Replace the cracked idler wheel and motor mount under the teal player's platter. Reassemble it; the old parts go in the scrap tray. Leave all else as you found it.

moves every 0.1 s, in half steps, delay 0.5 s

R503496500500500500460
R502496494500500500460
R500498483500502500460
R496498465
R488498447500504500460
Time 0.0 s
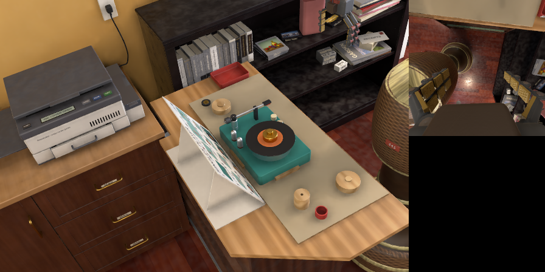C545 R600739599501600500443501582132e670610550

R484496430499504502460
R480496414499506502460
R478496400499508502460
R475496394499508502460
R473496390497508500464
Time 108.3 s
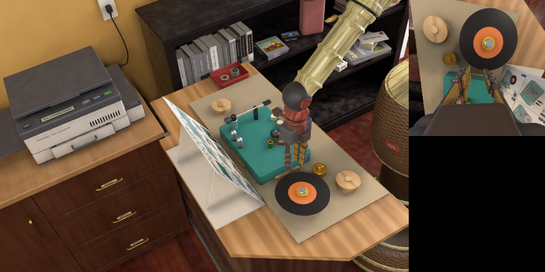C545 R544768470500600501421500439034e618635511

R502510494
R501506498
hold
hold
hold
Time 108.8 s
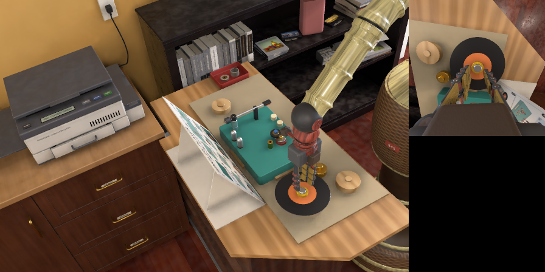C545 R547772456500600501420500440034e616639504

hold
hold
R499498504
R498498506
hold
hold
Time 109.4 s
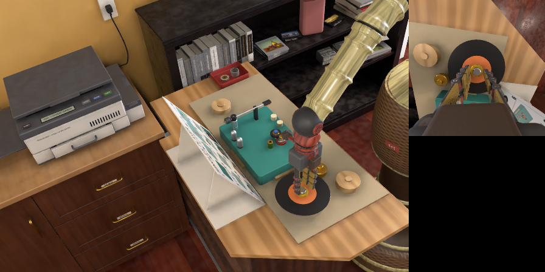C545 R547774455500600500420500440034e616640504

hold
R502504504
R502510504
R502514504
R500510503
R500506503
hold
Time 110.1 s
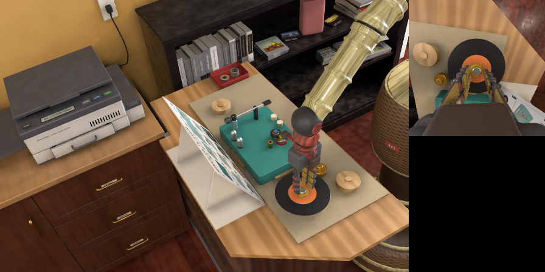C545 R547774456500600500420500440034e616640504

hold
R500496503500500500478
hold
hold
hold
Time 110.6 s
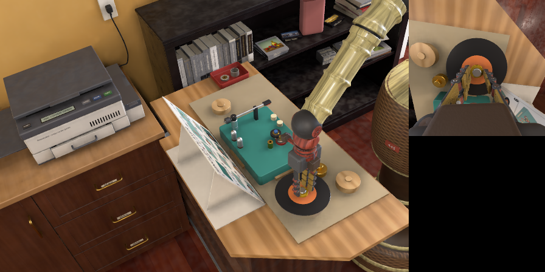C545 R547777456500600500420500440034e615641503

hold
hold
hold
hold
hold
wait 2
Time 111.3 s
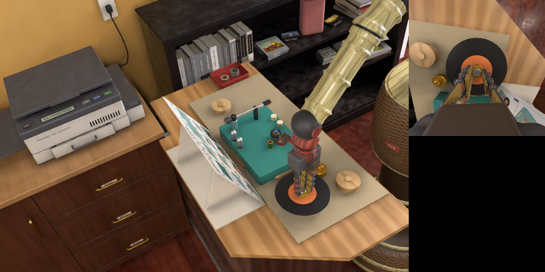C545 R547777456500600500420500440023e615641503

hold
R503490502
R503480502
R503464502
R503448502
R502432504
R502424504
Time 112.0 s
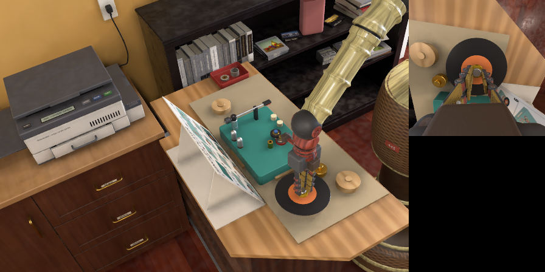C545 R547777456500600500420500440022e615641503

R498424513
R494432525
R486446544
R479458561
R472472581
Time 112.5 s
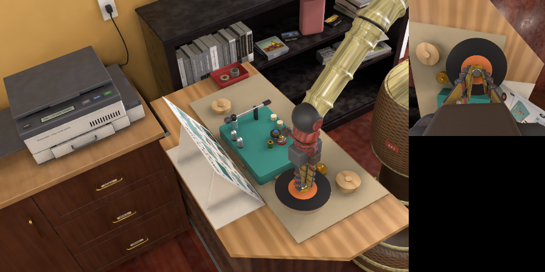C545 R547769456499600500420500440022e618637505

R467478594
R466486606
R467492612
R466494613502502501500
R464494609
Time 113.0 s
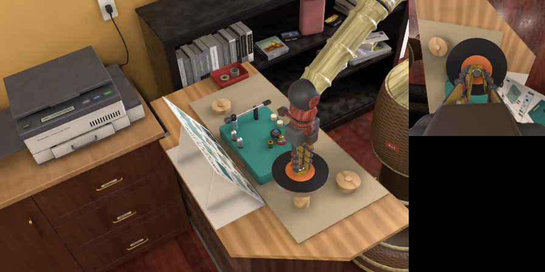C545 R544754465500600500420500440022e622630514

R467494602
R470496589
R479498571
R485502551
R492506531
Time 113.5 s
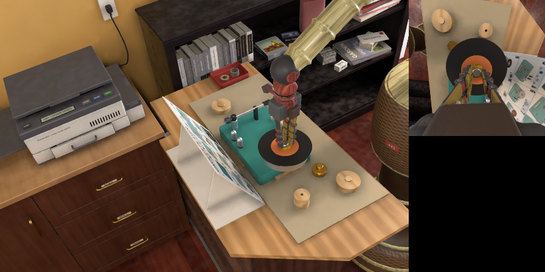C545 R536753489500600499420500440022e620629523

R496508519
R500508507
R502506501
R503504500
R504502501
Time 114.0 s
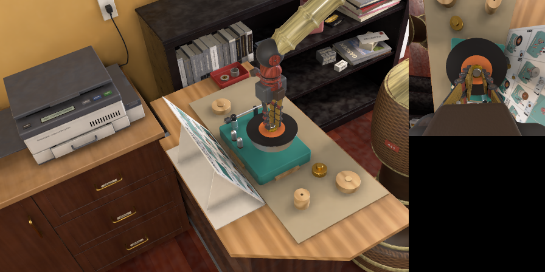C545 R529754510500600499420500441022e616629531

hold
hold
hold
hold
hold
